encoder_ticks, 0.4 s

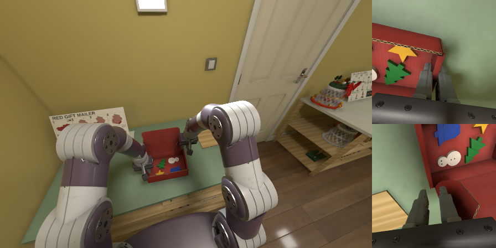R joints -6 15 13 111 15 24 -5, 474 -121 145, 30 14 -95, 1 99 15, 23. L joints -13 25 14 115 -4 19 17, 421 111 55, 12 0 -99, 1 100 0, 13. Torso joints 577. Base. Camera 22 -21 721, 73 -18 -66, -23 -97 0
1977,2221,2193,3312,2223,2318,1990,23,1900,2334,2207,3357,2000,2269,2237,13,577,0,0,2048

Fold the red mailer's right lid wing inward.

1892,2300,2162,3221,2080,2336,2196,24,1898,2344,2211,3352,1988,2265,2253,7,576,0,0,2048
